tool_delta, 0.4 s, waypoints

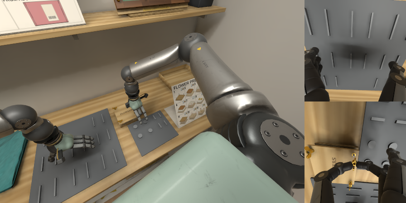R -105 611 434, 0 100 0, 64 0 -76, 6, tips 0 -14 129, 23 82 143, 0 9 131, -23 82 143. L -396 589 179, -1 100 -1, -89 -1 -46, 126, tips 0 92 134, 23 -90 136, 0 -90 136, -23 -90 137. Base. Head -34 49. Camera 695, 0 75 66, 100 0 0

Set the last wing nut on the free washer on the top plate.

R505499509500501494494t500504498i500500500m500495497r500500500 L500500500t500500500i500501500m500500500r500501500 B500500500 E501500
